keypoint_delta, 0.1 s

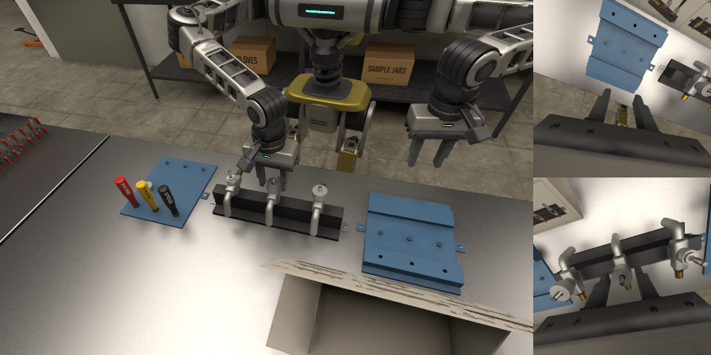R -24 517 463, 0 100 0, -94 0 34, 43. L 292 441 437, 0 100 0, -99 0 12, 40. Base. Camera 1498, -6 73 68, 100 8 0

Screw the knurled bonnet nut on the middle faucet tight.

R500500499503501523496500480 L500500500500500500500500500 B500500500
